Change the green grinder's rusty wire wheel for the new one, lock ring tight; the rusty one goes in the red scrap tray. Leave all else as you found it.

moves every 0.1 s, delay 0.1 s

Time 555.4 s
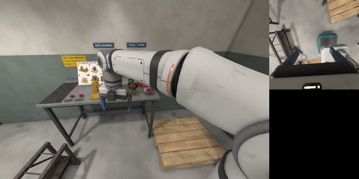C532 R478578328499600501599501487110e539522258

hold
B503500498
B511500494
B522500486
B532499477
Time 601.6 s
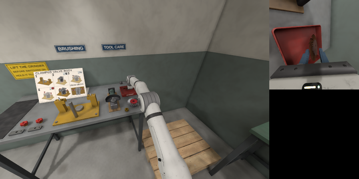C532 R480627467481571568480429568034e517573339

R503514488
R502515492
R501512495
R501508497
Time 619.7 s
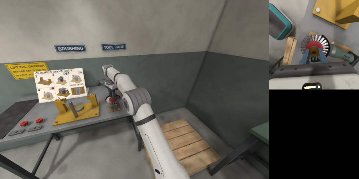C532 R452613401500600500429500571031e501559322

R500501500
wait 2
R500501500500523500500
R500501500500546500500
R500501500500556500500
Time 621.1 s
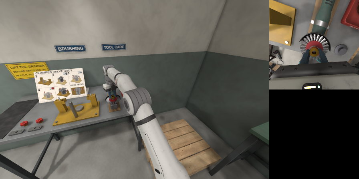C532 R452613401499600500583501556031e501559322

R501501500500557499500
R501501500500556499500
R501501500500556499500
R501501500500557499500
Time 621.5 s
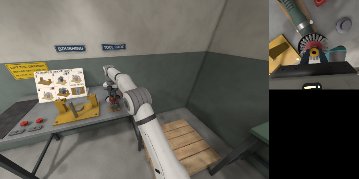C532 R452613401499600500597501477031e501559322

R501501500500557499500
R501501500499557499500
R501501500499556499500
R501501500499556499500
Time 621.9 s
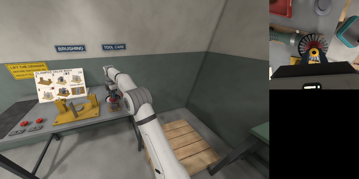C532 R453613401499600500539501408031e501559321

R501501500500557499500
R501501499499557499500
R501501499499555499500
R501501500499543499500
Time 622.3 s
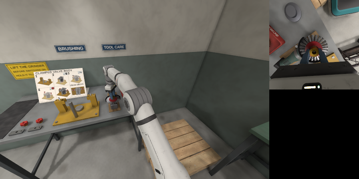C532 R453613401499600501459500409031e501558321

R501501500499530499510
R501501500500516499509
hold
hold
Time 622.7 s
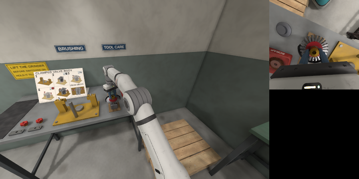C532 R453614401500600501428500430041e501559321

hold
hold
R499499500499475500500
R499498500499450500500
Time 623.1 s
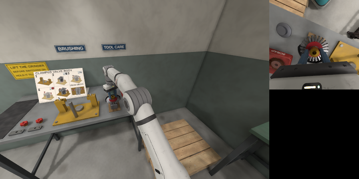C532 R453613401500600500431500428040e501559321

R499498500500440501500
R500499500500439501500
R500499500500439500500
R500500500500439500500
